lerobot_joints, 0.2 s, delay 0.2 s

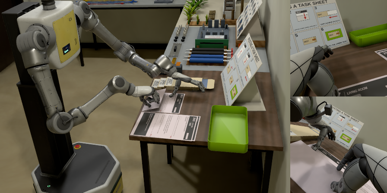R joints 16 20 -54 112 -14 -58 56, 552 12 37, 29 24 -93, 90 27 35, 18, tips 15 27 134, 17 75 135, 7 47 80, -11 43 71. L joints 25 30 -40 93 10 -47 69, 704 148 14, 21 -40 -89, -97 -15 -17, 104, tips 6 40 114, 25 -143 112, 6 -143 112, -11 -143 108. Torso joints 712. Base. Camera 1047 -1528 1000, -29 82 -49, 95 29 -7
{"right_j1.pos": 16.2, "right_j2.pos": 20.1, "right_j3.pos": -54.2, "right_j4.pos": 111.5, "right_j5.pos": -14.0, "right_j6.pos": -58.2, "right_j7.pos": 55.8, "right_grip.pos": 18, "right_thumb_x.pos": 14.7, "right_thumb_y.pos": 26.7, "right_thumb_z.pos": 133.9, "right_index_x.pos": 16.6, "right_index_y.pos": 75.1, "right_index_z.pos": 134.9, "right_middle_x.pos": 6.9, "right_middle_y.pos": 47.2, "right_middle_z.pos": 79.9, "right_ring_x.pos": -11.2, "right_ring_y.pos": 43.5, "right_ring_z.pos": 71.1, "left_j1.pos": 24.6, "left_j2.pos": 29.6, "left_j3.pos": -39.9, "left_j4.pos": 93.2, "left_j5.pos": 9.9, "left_j6.pos": -46.6, "left_j7.pos": 69.1, "left_grip.pos": 100, "left_thumb_x.pos": 5.7, "left_thumb_y.pos": 39.5, "left_thumb_z.pos": 114.4, "left_index_x.pos": 24.7, "left_index_y.pos": -142.6, "left_index_z.pos": 111.6, "left_middle_x.pos": 6.3, "left_middle_y.pos": -143.0, "left_middle_z.pos": 112.4, "left_ring_x.pos": -11.2, "left_ring_y.pos": -143.3, "left_ring_z.pos": 108.4, "t1.pos": 712.1, "forward.pos": 0.0, "left.pos": 0.0, "turn_left.pos": 0.0}

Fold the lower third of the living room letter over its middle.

{"right_j1.pos": 20.4, "right_j2.pos": 28.0, "right_j3.pos": -54.7, "right_j4.pos": 113.0, "right_j5.pos": 7.3, "right_j6.pos": -53.1, "right_j7.pos": 50.2, "right_grip.pos": 22, "right_thumb_x.pos": 13.7, "right_thumb_y.pos": 22.7, "right_thumb_z.pos": 134.4, "right_index_x.pos": 16.4, "right_index_y.pos": 75.9, "right_index_z.pos": 134.9, "right_middle_x.pos": 6.9, "right_middle_y.pos": 47.2, "right_middle_z.pos": 80.0, "right_ring_x.pos": -11.2, "right_ring_y.pos": 43.5, "right_ring_z.pos": 71.3, "left_j1.pos": 23.9, "left_j2.pos": 29.2, "left_j3.pos": -39.6, "left_j4.pos": 92.9, "left_j5.pos": 8.1, "left_j6.pos": -45.4, "left_j7.pos": 69.3, "left_grip.pos": 100, "left_thumb_x.pos": 5.7, "left_thumb_y.pos": 38.6, "left_thumb_z.pos": 115.3, "left_index_x.pos": 24.7, "left_index_y.pos": -142.6, "left_index_z.pos": 111.6, "left_middle_x.pos": 6.4, "left_middle_y.pos": -143.0, "left_middle_z.pos": 112.4, "left_ring_x.pos": -11.7, "left_ring_y.pos": -142.6, "left_ring_z.pos": 108.8, "t1.pos": 711.8, "forward.pos": -0.2, "left.pos": 0.1, "turn_left.pos": 0.0}
